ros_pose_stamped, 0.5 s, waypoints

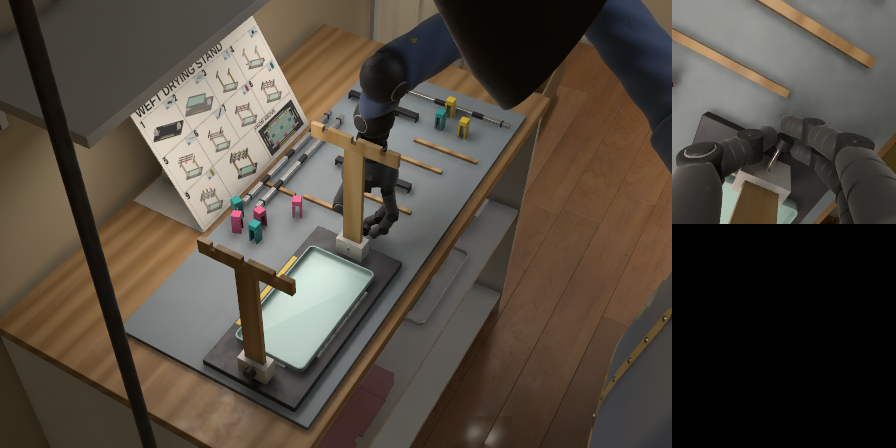R 702 -256 52, 0 8 -100, -95 -30 -2, 8, tips 0 -19 176, 15 5 175, -15 18 178. Base. Camera 248 908 1318, 29 -64 -71, -91 -41 0
pose: {position: {x: 0.7024, y: -0.2558, z: 0.0518}, orientation: {x: -0.807, y: 0.589, z: 0.023, w: 0.032}}
gripper: {position: 0.0078}
thumb: {thumb_x: 0.0000, thumb_y: -0.0189, thumb_z: 0.1758}
index: {index_x: 0.0152, index_y: 0.0050, index_z: 0.1755}
middle: {middle_x: -0.0152, middle_y: 0.0180, middle_z: 0.1779}
base: {forward: 0.0000, left: 0.0000, turn_left: 0.000}

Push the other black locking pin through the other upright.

pose: {position: {x: 0.7027, y: -0.2488, z: 0.0529}, orientation: {x: -0.807, y: 0.588, z: 0.031, w: 0.048}}
gripper: {position: 0.0000}
thumb: {thumb_x: 0.0000, thumb_y: -0.0141, thumb_z: 0.1742}
index: {index_x: 0.0152, index_y: 0.0054, index_z: 0.1754}
middle: {middle_x: -0.0152, middle_y: 0.0110, middle_z: 0.1753}
